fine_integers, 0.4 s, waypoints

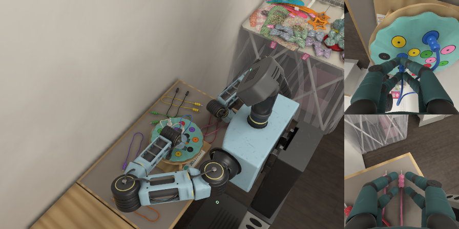R 240 -323 38, -25 -59 -77, -92 39 0, 13, tips 19 -15 131, 19 15 131, -19 15 131, -19 -15 131. L 334 33 158, 9 -48 -87, 98 18 0, 0, tips 19 3 131, 19 -7 132, -19 -4 132, -19 8 132. Base. Camera -92 681 1360, 36 -49 -79, -80 -60 0
23997,-32319,3800,13889,-20923,5029,1342,1858,-1482,13077,1857,1480,13103,-1857,1517,13084,-1857,-1528,13095,33418,3339,15820,17393,20808,-4557,0,1857,268,13126,1857,-677,13246,-1857,-370,13150,-1857,817,13162,0,0,0

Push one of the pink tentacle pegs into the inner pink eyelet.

24107,-32358,2500,13800,-21053,4954,466,1858,-1082,13077,1857,980,13103,-1857,1117,13084,-1857,-1028,13095,33148,4542,14588,18361,21890,-3189,0,1857,-1988,11750,1857,2720,10944,-1857,2811,10956,-1857,-2363,11068,11,3,2
